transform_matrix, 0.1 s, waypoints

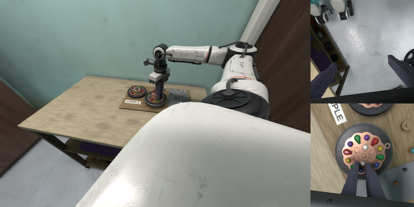R 336 -532 74, 0 0 -100, -16 -99 0, 17. L 417 308 455, 0 0 -100, 0 100 0, 128. Base. Head -61 43. Camera 110 -72 484, 36 -64 -68, -87 -49 0
right matrix: 0.988 -0.157 -0.001 0.336 -0.157 -0.988 0.000 -0.532 -0.001 0.000 -1.000 0.074; gripper: 0.017
left matrix: -1.000 0.000 0.000 0.417 0.000 1.000 0.000 0.308 0.000 0.000 -1.000 0.455; gripper: 0.128
base: 0.000 0.000 0.000
head: -1.063 0.749

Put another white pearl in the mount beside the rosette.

right matrix: 0.985 -0.171 0.000 0.334 -0.171 -0.985 0.000 -0.533 0.000 0.000 -1.000 0.085; gripper: 0.020
head: -1.058 0.748
